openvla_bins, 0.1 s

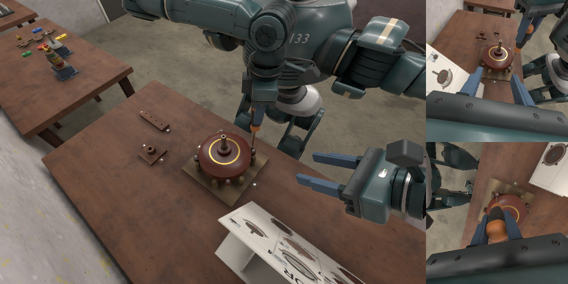R 114 -72 492, 7 57 82, -12 82 -56, 29. L 190 51 374, -59 -12 80, 68 -59 42, 54. Base. Camera 623, -8 -57 -82

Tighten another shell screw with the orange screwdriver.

128 128 128 125 102 91 1 128 128 128 128 128 128 126 128 128 128
